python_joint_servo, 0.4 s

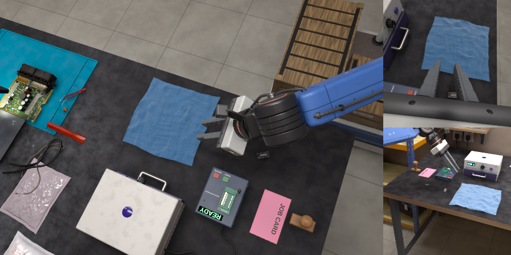R joints 134 40 42 -28 69 -133, -514 -713 906, -64 -2 -77, -4 100 0, 30. Camera -346 -953 1694, -24 28 -93, 92 37 -13
arm.servo_j([2.338, 0.698, 0.740, -0.492, 1.208, -2.321])
arm.gripper.move(0.030)

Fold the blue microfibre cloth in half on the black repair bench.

arm.servo_j([2.313, 0.830, 0.592, -0.552, 1.186, -2.283])
